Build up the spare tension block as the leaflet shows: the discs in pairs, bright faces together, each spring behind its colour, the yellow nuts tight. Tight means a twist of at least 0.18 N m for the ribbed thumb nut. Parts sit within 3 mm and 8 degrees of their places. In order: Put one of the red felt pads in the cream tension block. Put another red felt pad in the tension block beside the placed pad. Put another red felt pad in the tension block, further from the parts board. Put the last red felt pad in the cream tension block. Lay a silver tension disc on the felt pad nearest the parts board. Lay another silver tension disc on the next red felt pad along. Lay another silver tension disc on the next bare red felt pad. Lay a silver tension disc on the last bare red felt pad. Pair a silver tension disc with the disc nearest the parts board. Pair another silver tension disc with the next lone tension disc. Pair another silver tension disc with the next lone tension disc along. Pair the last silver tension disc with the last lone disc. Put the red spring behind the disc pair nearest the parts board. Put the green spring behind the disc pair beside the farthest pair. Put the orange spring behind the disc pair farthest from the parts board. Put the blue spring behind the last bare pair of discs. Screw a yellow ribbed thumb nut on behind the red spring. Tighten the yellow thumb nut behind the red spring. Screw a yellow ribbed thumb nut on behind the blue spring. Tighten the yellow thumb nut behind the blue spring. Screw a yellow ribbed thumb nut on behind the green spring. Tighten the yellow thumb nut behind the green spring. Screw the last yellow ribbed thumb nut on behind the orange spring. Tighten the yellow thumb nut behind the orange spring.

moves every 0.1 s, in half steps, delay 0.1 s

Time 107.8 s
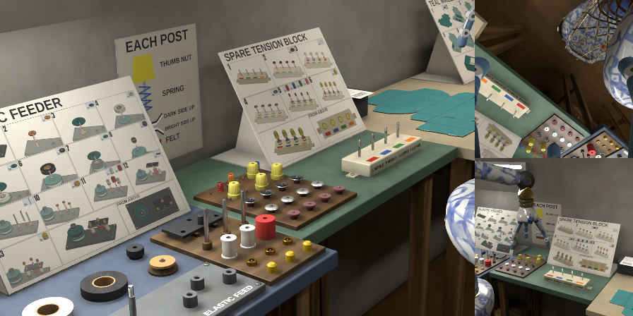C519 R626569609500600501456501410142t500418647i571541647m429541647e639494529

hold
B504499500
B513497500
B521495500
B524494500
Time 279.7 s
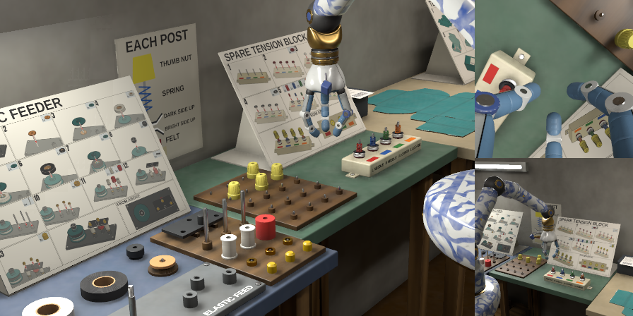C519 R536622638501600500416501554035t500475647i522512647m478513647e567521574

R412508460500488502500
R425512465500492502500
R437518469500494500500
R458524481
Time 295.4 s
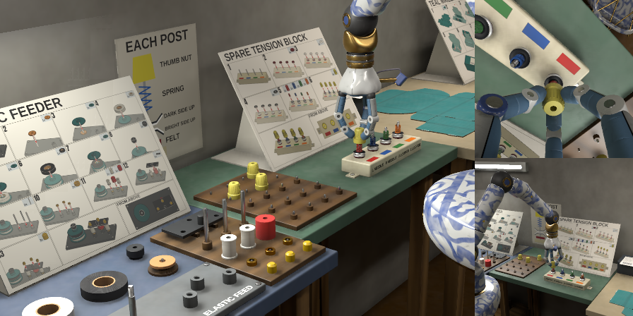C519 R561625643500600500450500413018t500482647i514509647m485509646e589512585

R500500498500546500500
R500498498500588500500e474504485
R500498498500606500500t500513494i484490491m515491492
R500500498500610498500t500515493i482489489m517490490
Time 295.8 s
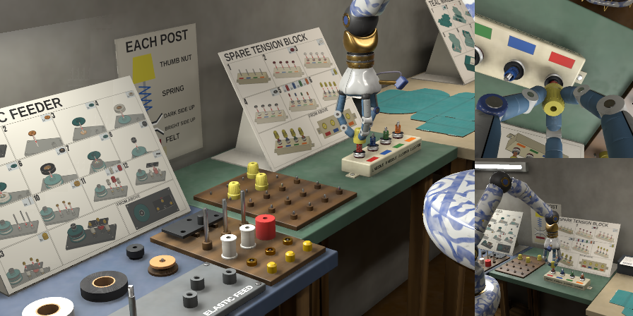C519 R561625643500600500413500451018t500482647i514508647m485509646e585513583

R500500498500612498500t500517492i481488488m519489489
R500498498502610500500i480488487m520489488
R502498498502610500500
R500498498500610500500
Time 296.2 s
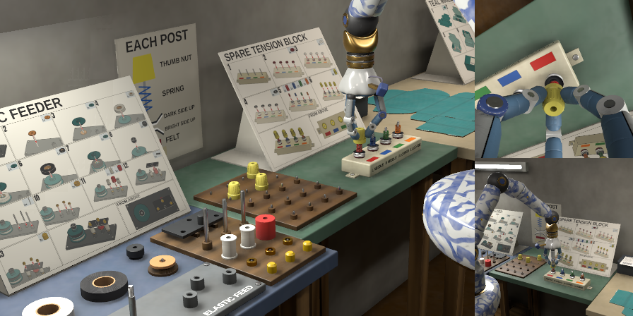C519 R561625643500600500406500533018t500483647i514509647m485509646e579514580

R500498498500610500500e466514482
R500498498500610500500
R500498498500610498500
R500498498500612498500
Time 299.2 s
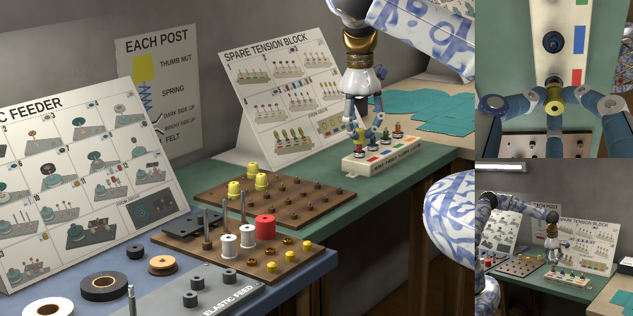C519 R561625643500600500533500405018t500484647i515509647m486509646e549539566

R498494500500498500500t500499500i501500500m499500500
R500496500500486500500t500498500i501501500m498500500
R500498500500448500500t500498500i500500499m498501500
R500500500500410500500t500497500i501501499m498502500e516476504
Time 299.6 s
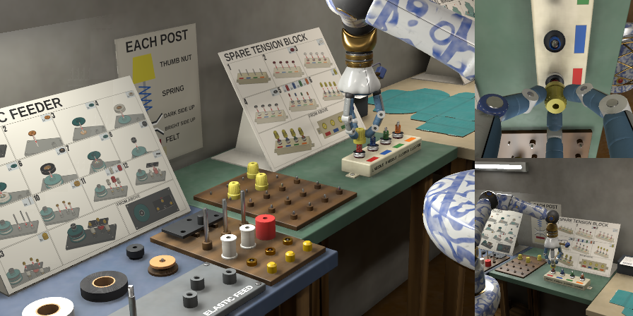C519 R561625643500600500541500409023t500482647i517511648m484510647e551537567

R500500500500394502500t500494500i504502499m495503500
R500500498498388500500i504501499m496502500e521472508
R500500498500390500500m497501500
R500500500500388500500i501500500
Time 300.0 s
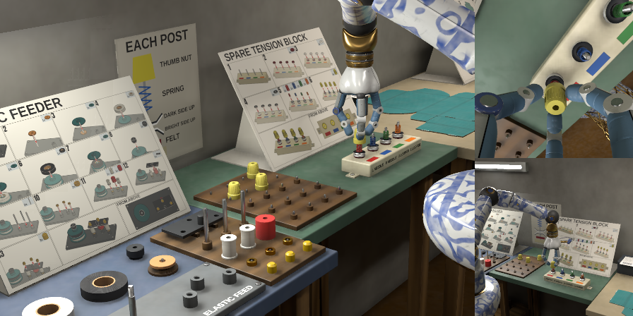C519 R561625643500600500594500466032t500476647i521513647m480512647e555531568

R502498500500390500500e525474511
R500498498498390500500
R500500498498390500500
R500500500500390502500
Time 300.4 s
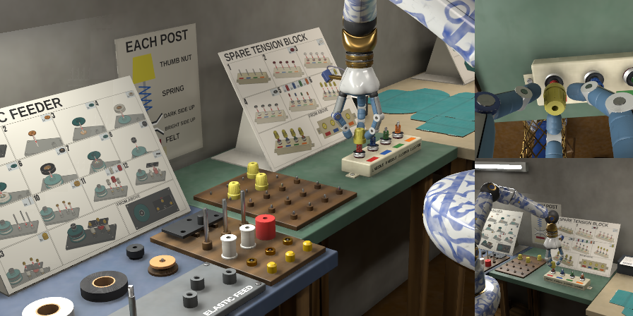C519 R561625643500600500589500546033t500475647i521513647m479512647e561525571

R500500500500388502500e529476513
R500498500500388500500
R500498500498390500500
R502500500498390500500
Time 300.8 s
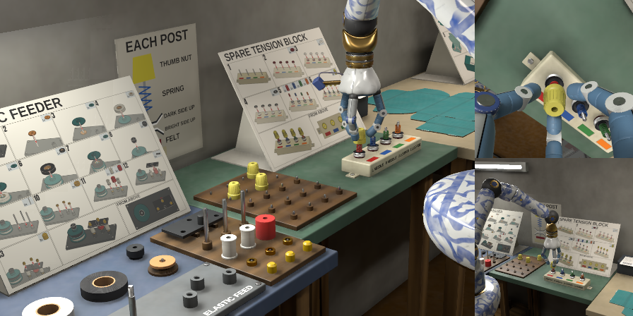C519 R561625643500600500524500597033t500475647i521513647m479512647e568520574

R502500500500392500500
R500500498500390502500e527484513
R500500498498390500500
R500500500498390500500
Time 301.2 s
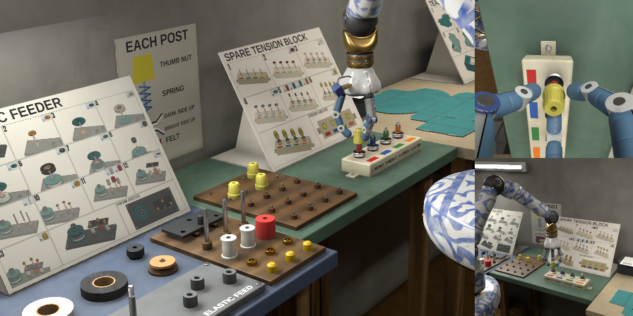C519 R561625643500600500444500583033t500475647i521513647m479512647e574516577

R500498500500390500500
R500498502500390502500
R500500500498390500500
R500500500498388500500
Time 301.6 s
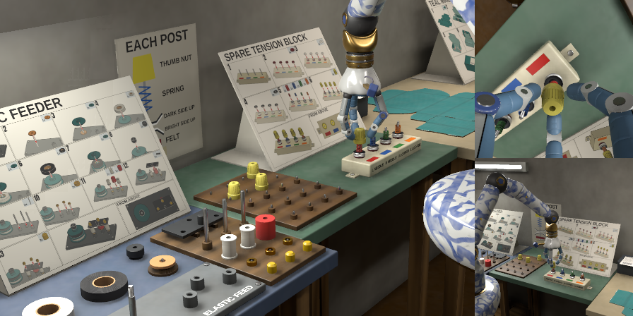C519 R561625643500600500401500515033t500475647i521513647m479512647e581514581

R500500500500390500500e523494513
R502500500500390502500
R500498500498390502500
R500498502500398500500
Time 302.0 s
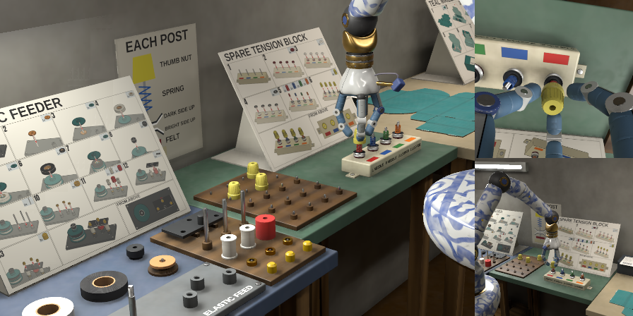C519 R561625643500600500423500436033t500475647i521513647m479512647e587513584

R500500500500438500500
R500500498500476500500
hold
hold
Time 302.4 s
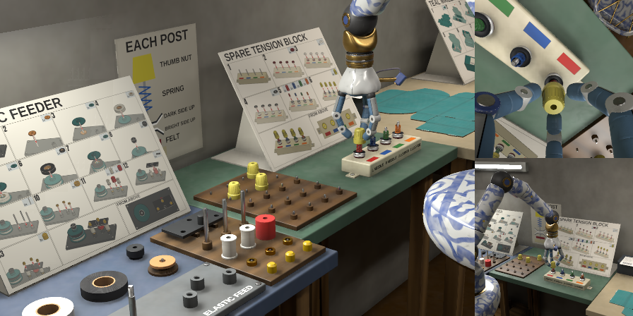C519 R561624643500600500453500412033t500475647i521513647m479512647e589512585

hold
hold
R500502500
hold
hold
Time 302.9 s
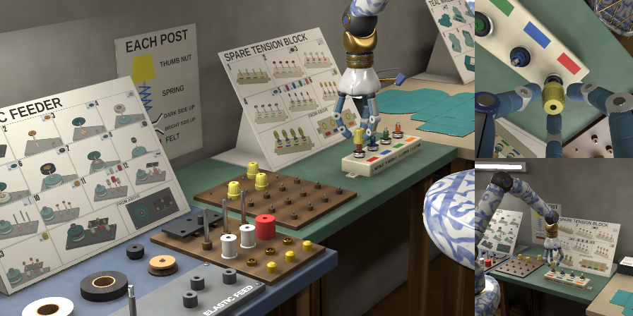C519 R561625643500600500453500412033t500475647i521513647m479512647e589512585

hold
Rt500506500i496497500m504497500
hold
Rt500506500i496497500m504497500
Ri495497500m505497500
Rt500500499i495498500m505497500
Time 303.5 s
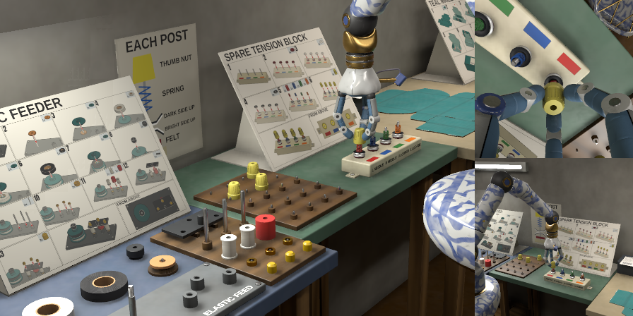C519 R561625643500600500453500412023t500480647i517510647m483510647e589512585

Rt500500499i495497500m505497500
Rt500506498i495497498m505498498
Rt500513495i488493493m512494493
Rt500518492i481490488m519490488
Rt500518492i480489487m520489487
R500500500500526500500t500517492
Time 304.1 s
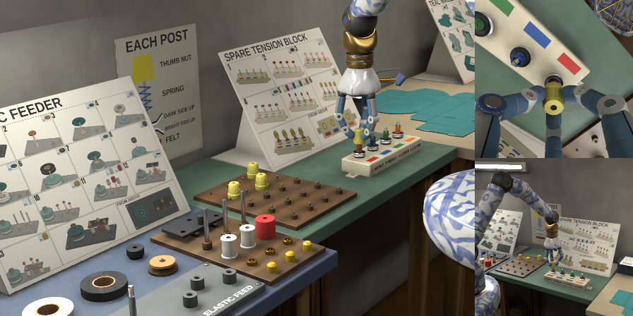C519 R561625643500600500453500412018t500482647i515508647m486508647e589512585

R500498498500570500500
R500498498500600500500i480488487e472504483
R500500498500608500500
R500498498500610500500
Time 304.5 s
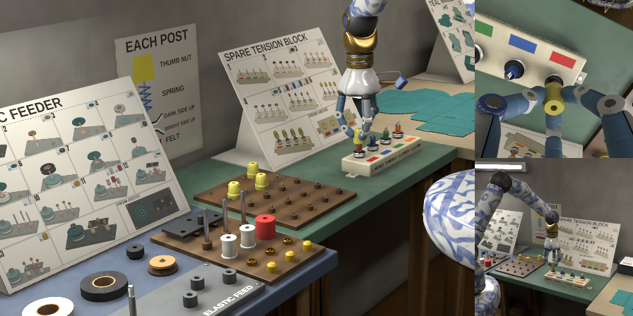C519 R561625644500600500414500449018t500482647i515508646m486508646e584513583

R500498498500612498500
R500498498500612498500
R500498496500612500500
R500498496500610500500e468512480
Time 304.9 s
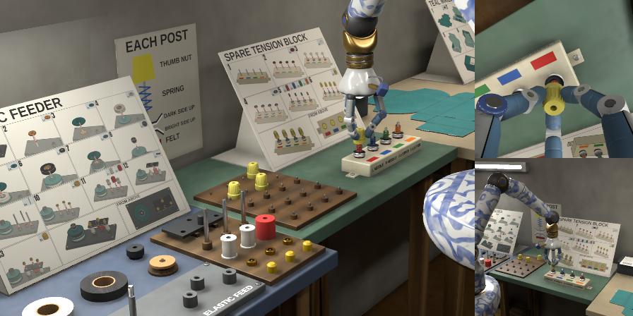C519 R561625644500600500405500530018t500482647i515508646m486508646e578515580

R498498496500612500500
R498498498502612498500
R498498498500610500500
R498498498500610500500
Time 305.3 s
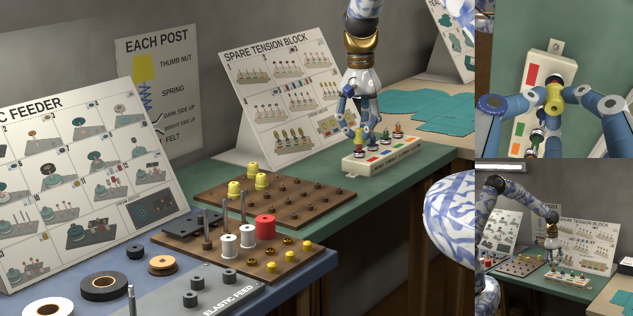C519 R561625643500600500459500591018t500483646i514509646m485508647e572518576

R498498498500612500500
R498498498502610500500e464522480
R496498498502610500500
R496498500500612498500
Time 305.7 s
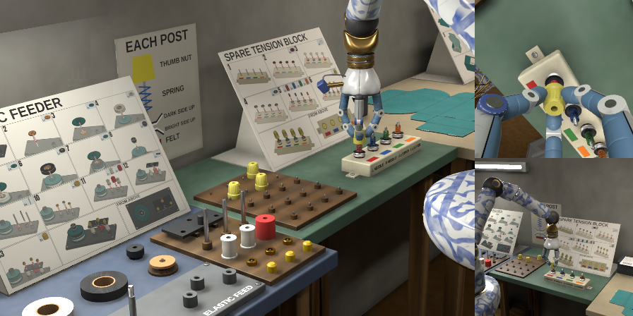C519 R561625643500600500540500592018t500483646i515509646m486508647e565522572

R498498500500610500500t500515493i481486487m521489487
R498498500502610500500
R498498500500610500500
R498498502500610500500e469532486
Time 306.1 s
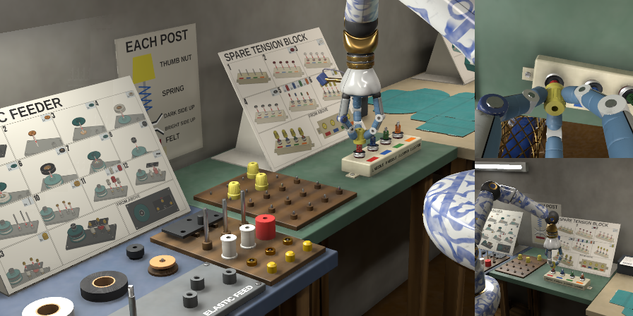C519 R561625643500600500595500532018t500484646i515509647m486509646e559528570

R498498502500612500500
R498498502502610498500
R500498502500608498500
R500498502500612500500e475532491
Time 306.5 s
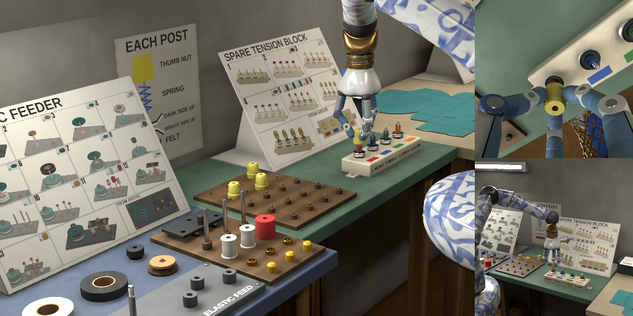C519 R561625643500600500592500461018t500484646i516509647m486509646e554533568

R500498502502610500500
R500496500502586500500
R500496500500540500500t500514493m519487488
hold
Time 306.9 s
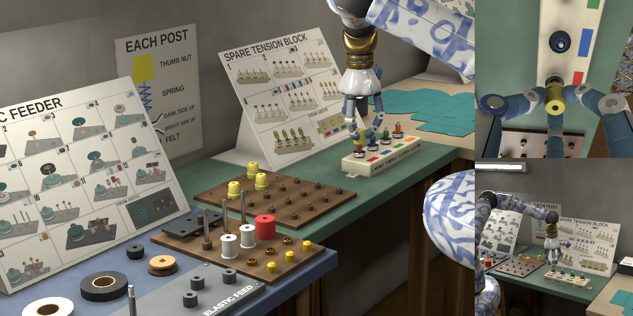C519 R561625643500600500536501407018t500484647i516509647m487509646e550539566

hold
R500498500500504500500t500511495i484490491m514491491
Rt500504498i494497497m505497497
R500498502500498500500t500499500i501500500m500501500
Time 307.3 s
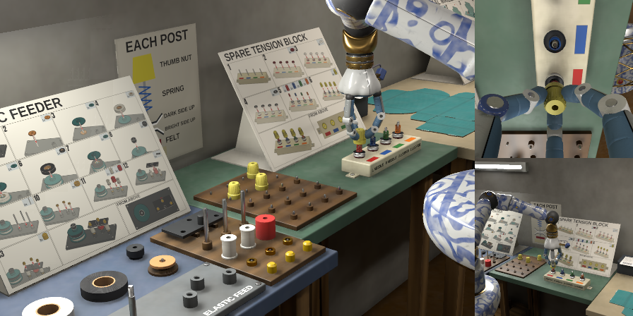C519 R561625643500600500533500406018t500483647i516509647m487509646e549539566

R500498502500484500500t500499500i501501500m499501500
R500498500500448500500t500498500i501500500m499500500
R500498500498410500500t500497500i502500500m498500500e513480506
R500500500498394500500t500494500i504502499m495503499
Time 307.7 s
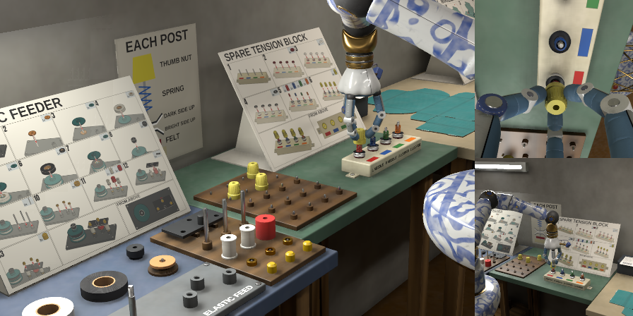C519 R561625643500600500558500418023t500481647i518511647m484510647e551536567

R500500500500390500500i504502499m494503499
R502500498500388500500m495502500
R502500498500390500500i500501500m498501500e523474509
R500500500500390500500i499500500
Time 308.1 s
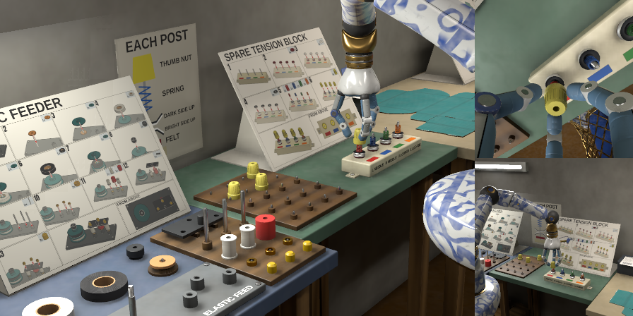C519 R561625643500600500599500488033t500476647i522513646m479513646e556530569

R498498498498390500500
R500498500498390502500m500499500
R500500500500390502500e527476513
R502500500500392500500
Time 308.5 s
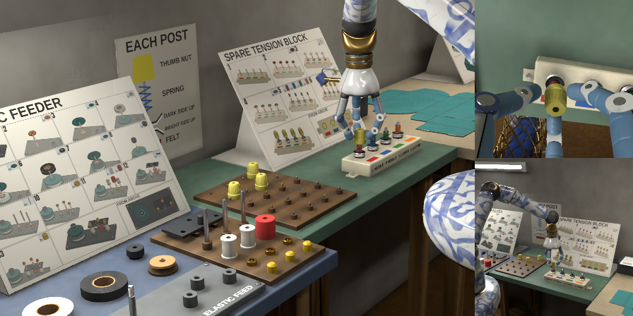C519 R561625643500600500576500565033t500476647i521512646m479512646e563524572

R500500498500390500500
R500500500498390500500
R500498500498390500500
R500498500498390502500e529484513
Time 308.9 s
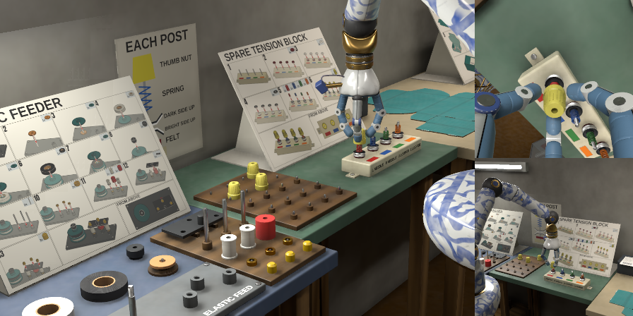C519 R561625643500600500513500599032t500476647i521512646m479512646e568520574

R502500500500390502500
R502500500500390500500
R500498500500390500500
R500500500498390500500
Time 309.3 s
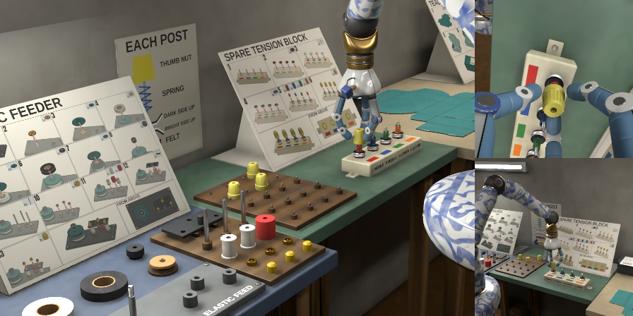C519 R561625643500600500427500569032t500476647i521512646m479512646e576516578

R500500500498390500500
R500500500498388500500e524492515
R500498500500390502500
R500498500500390502500
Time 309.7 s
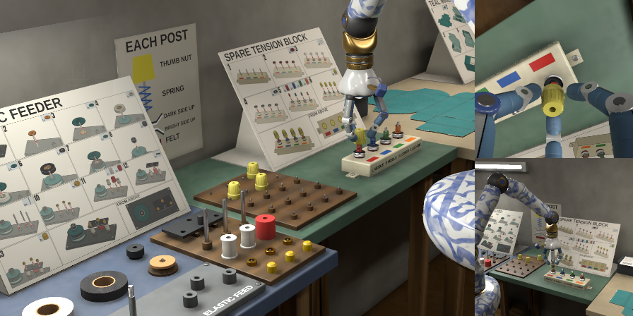C519 R561625643500600500400500491032t500476647i521512646m479512646e582514582

R500500500500392500500
R500500500498390500500
R500500500498398500500e519498512
R500500502500436500500
